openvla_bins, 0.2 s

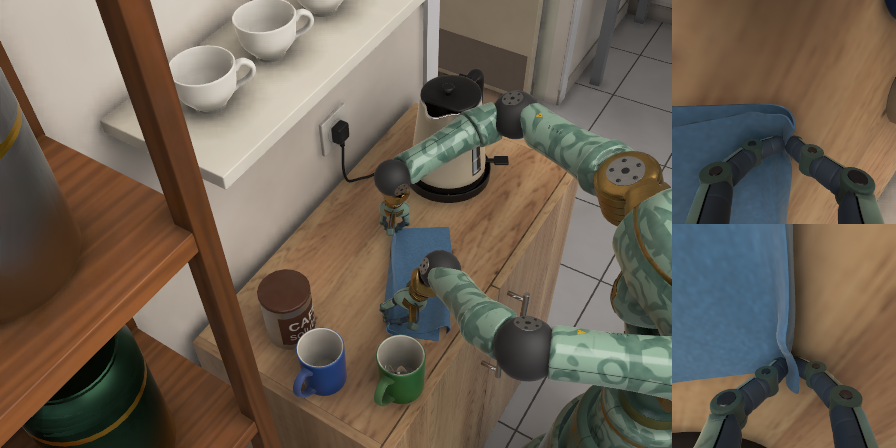R 119 9 1492, 10 54 84, -99 -3 14, 0, tips 0 -2 98, 0 7 99. L 98 173 1345, -43 56 70, -90 -36 -25, 0, tips 0 6 95, 0 -5 95. Camera 1130, -8 -67 -74

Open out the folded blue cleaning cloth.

128 128 128 128 128 128 0 128 128 128 128 128 128 117 127 131 132 122 145 0 128 128 128 128 128 128
